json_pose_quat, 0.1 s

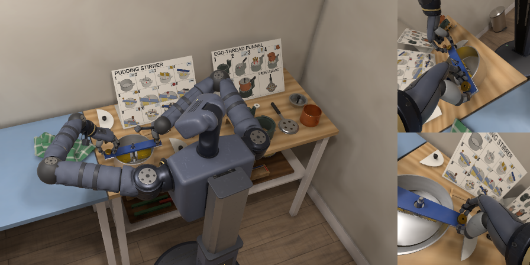R 441 38 117, -1 0 -100, 97 -25 0, 32, tips 15 23 124, 24 70 125, 6 71 125, -10 41 66, -21 39 60. L 461 262 117, -1 1 -100, 16 99 1, 32, tips 15 -23 124, 23 -71 126, 6 -70 125, -10 -40 66, -22 -39 60. Base. Camera -761 517 1520, 60 -35 -72, -45 -89 6
{"right": {"position": [0.441, 0.038, 0.117], "rotation": [0.000, 0.792, 0.611, -0.003], "gripper": 0.032, "thumb": [0.015, 0.023, 0.124], "index": [0.024, 0.070, 0.125], "middle": [0.006, 0.071, 0.125], "ring": [-0.010, 0.041, 0.066], "little": [-0.021, 0.039, 0.060]}, "left": {"position": [0.461, 0.262, 0.117], "rotation": [0.004, -0.080, -0.997, -0.004], "gripper": 0.032, "thumb": [0.015, -0.023, 0.124], "index": [0.023, -0.071, 0.126], "middle": [0.006, -0.070, 0.125], "ring": [-0.010, -0.040, 0.066], "little": [-0.022, -0.039, 0.060]}, "base": [0.000, 0.000, 0.000]}

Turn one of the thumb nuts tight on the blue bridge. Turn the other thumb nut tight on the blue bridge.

{"right": {"position": [0.441, 0.037, 0.117], "rotation": [0.001, 0.641, 0.768, -0.003], "index": [0.024, 0.069, 0.125], "middle": [0.006, 0.070, 0.125], "little": [-0.021, 0.040, 0.059]}, "left": {"rotation": [0.000, 0.142, -0.990, -0.003], "thumb": [0.015, -0.024, 0.124], "index": [0.024, -0.071, 0.126], "ring": [-0.010, -0.041, 0.065], "little": [-0.021, -0.039, 0.060]}}
